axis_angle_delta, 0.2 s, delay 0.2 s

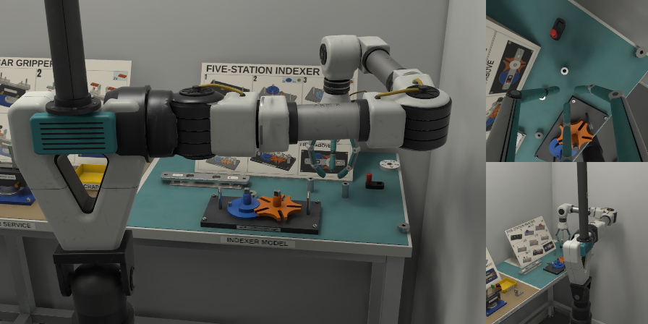R 376 -499 82, -1 1 -100, -99 17 1, 33, tips 0 -23 199, 20 12 199, -20 11 200. Base. Camera -999 -286 766, 90 0 -43, -1 -100 -2

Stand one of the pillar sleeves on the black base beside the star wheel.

position: 1.9 -3.9 -2.2; rotation: -0.58 -0.30 0.76 1.0; gripper: 3.3; thumb: 0.0 0.1 0.1; index: 0.0 0.0 0.0; middle: -0.1 0.0 0.0
base: 0.0 0.0 0.0
